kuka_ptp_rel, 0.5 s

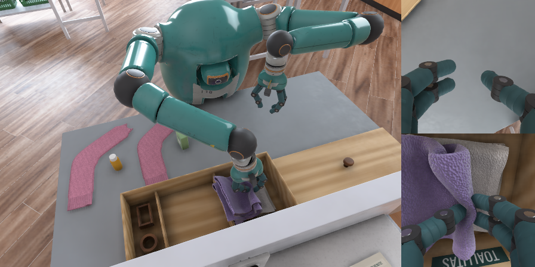R joints 120 44 -98 74 115 -67 -44, 592 -51 84, 0 20 -98, -6 98 20, 5, tips 0 -11 144, 12 11 146, -12 11 146. L joints 112 64 -66 131 -75 92 -39, 355 112 160, 1 0 -100, -67 -74 0, 28, tips 0 23 145, 12 -21 146, -12 -22 147. Torso joints 410. Base. Camera 913 -267 767, -64 15 -75, 29 96 -5

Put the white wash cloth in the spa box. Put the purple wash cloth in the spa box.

R: PTP_REL {A1 -4.53, A2 -3.36, A3 2.81, A4 -2.03, A5 1.35, A6 6.82, A7 -1.10}
R: GRIP(0.2)
R: SET_middle({middle_x 0.0, middle_y -1.1, middle_z -0.2})
L: PTP_REL {A1 -0.07, A2 0.05, A3 -0.03, A4 0.07, A5 -0.03, A6 -0.04, A7 -0.01}
L: GRIP(27.9)
